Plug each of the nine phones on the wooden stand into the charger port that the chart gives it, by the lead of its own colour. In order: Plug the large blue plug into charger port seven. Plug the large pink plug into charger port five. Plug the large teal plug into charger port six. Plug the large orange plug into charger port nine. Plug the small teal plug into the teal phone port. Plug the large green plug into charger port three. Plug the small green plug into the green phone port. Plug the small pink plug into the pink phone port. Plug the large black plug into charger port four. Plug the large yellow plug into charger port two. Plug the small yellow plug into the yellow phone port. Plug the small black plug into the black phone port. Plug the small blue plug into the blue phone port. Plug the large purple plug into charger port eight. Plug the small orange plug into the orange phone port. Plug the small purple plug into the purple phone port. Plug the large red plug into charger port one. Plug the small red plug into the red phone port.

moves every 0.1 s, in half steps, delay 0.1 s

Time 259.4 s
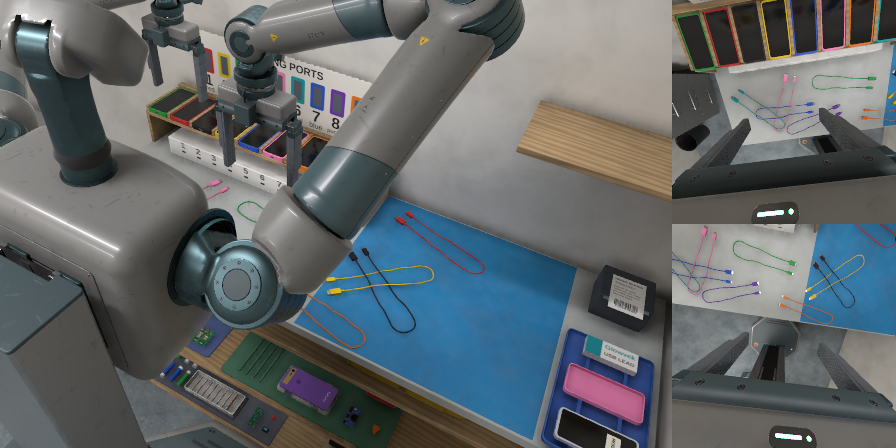C543 R475651443500600500589500454128e547555407 L415664538500600500589500454128e337616512

hold
hold
hold
hold
E494500
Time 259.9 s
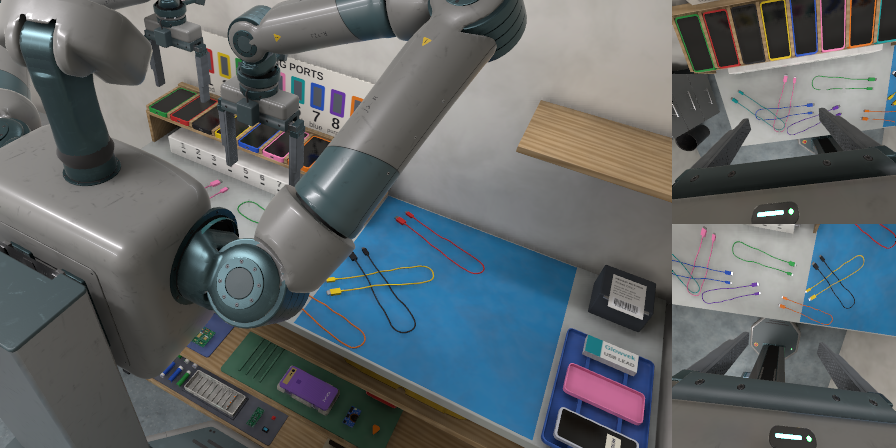C543 R476651444500600500589500454128e547555407 L416664539500600500589500454128e338616512

E474501
E451502
E439503
E449502
L500498496
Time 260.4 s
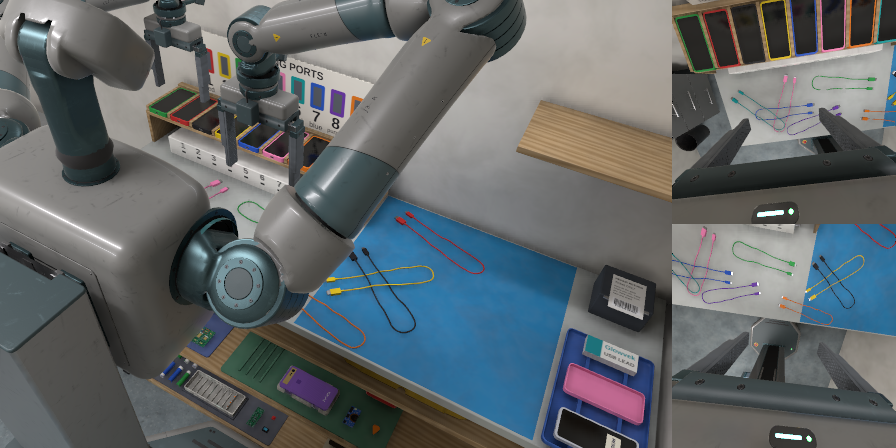C543 R476651444500600500589500454128e547555407 L416664539500600500589500454128e338616512

hold
hold
hold
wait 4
L503498494499500498500
L506500490496498497500
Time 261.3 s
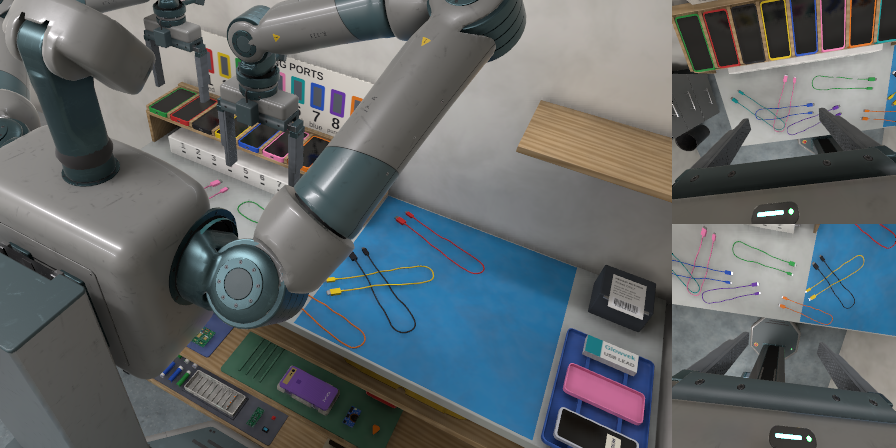C543 R476651444500600500589500454128e547555407 L416665539500600500589500454128e338616512

L510502485495496494500
L517504480492492493500
L522504473490490489500e497502499
L525504466486488487500e495502498
L529504460484486483500e491500496
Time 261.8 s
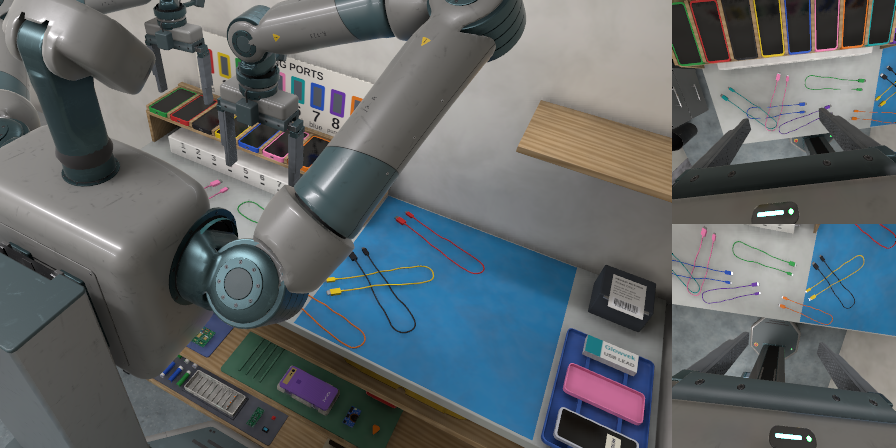C543 R476651444500600500589500454128e547555407 L419666536505600494590493458128e337617512

L533504456481482481500e488504495
L537502451476480481500e488506495
L542496446473476478500e492510497
L546492442468472478500e489512497
L551488437465470476500e483510493
